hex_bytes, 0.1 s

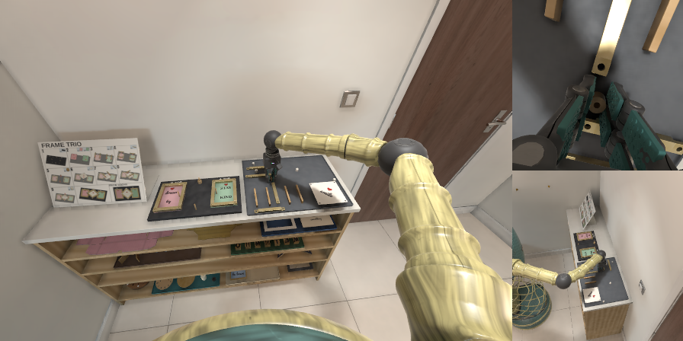R 76 698 762, -1 100 -1, -99 -1 -12, 17. Base. Head -9 40. Camera 722, 0 65 76, 100 0 0

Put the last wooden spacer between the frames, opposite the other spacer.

7FF8027D9800800800FFF800800800800800
